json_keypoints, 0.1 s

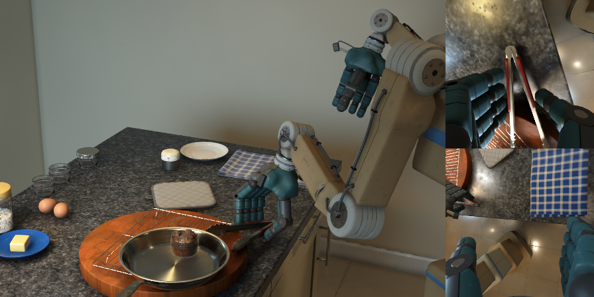R 623 7 281, -1 42 -91, 73 -62 -30, 156, tips 0 -96 181, 43 93 184, 14 93 184, -14 93 184, -43 93 184. L 416 392 47, 12 30 -95, -93 -31 -21, 54, tips 0 42 180, 43 -38 184, 14 -38 184, -14 -38 184, -43 -38 184. Camera -1079 1159 908, 86 -37 -36, -39 -92 2
{"right": {"points": [623.8, -43.7, 389.7, 558.6, 61.6, 307.0, 686.6, -47.9, 254.7], "thumb": [0.0, -95.8, 180.6], "index": [42.7, 92.9, 183.7], "middle": [14.2, 92.9, 183.7], "ring": [-14.2, 92.9, 183.7], "little": [-42.7, 92.9, 183.7]}, "left": {"points": [401.5, 356.3, 160.8, 381.4, 380.2, 39.1, 449.9, 403.3, 54.9], "thumb": [0.0, 41.8, 180.1], "index": [42.7, -37.9, 183.6], "middle": [14.2, -37.9, 183.6], "ring": [-14.2, -37.9, 183.6], "little": [-42.7, -37.9, 183.6]}}

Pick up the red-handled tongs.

{"right": {"points": [623.8, -43.7, 389.7, 558.6, 61.7, 307.0, 686.7, -47.8, 254.8]}, "left": {"points": [401.3, 356.4, 160.8, 385.5, 381.7, 40.2, 445.4, 402.0, 53.9], "thumb": [0.0, 37.2, 180.1], "index": [42.7, -32.8, 183.6], "middle": [14.2, -32.8, 183.6], "ring": [-14.2, -32.8, 183.6], "little": [-42.7, -32.8, 183.6]}}
